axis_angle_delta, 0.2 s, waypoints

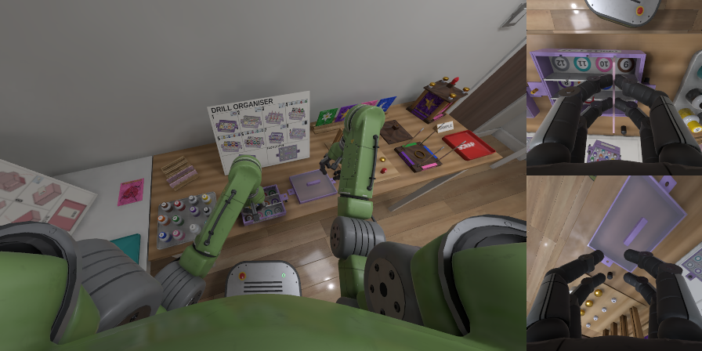R 469 -277 121, 0 0 -100, 61 79 0, 26, tips 18 -21 146, 18 21 147, -18 21 147, -18 -21 147. L 350 37 73, 5 -1 -100, -24 97 -2, 0, tips 19 5 146, 18 -7 146, -18 -6 146, -18 6 146. Base. Camera 100 -2 697, 53 -1 -85, -2 -100 0

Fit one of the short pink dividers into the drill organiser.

right position: 0.0 0.0 0.0; gripper: 2.6; thumb: 0.0 0.0 0.1; index: 0.0 0.1 0.0; middle: 0.0 0.1 0.0; ring: 0.0 -0.1 0.0
left position: 0.0 0.1 -0.2; rotation: 0.06 0.11 -0.99 0.5; thumb: 0.0 -2.7 -1.8; index: 0.0 3.8 -2.8; middle: 0.0 3.7 -2.7; ring: 0.0 -3.7 -2.7
base: 0.0 0.0 0.0
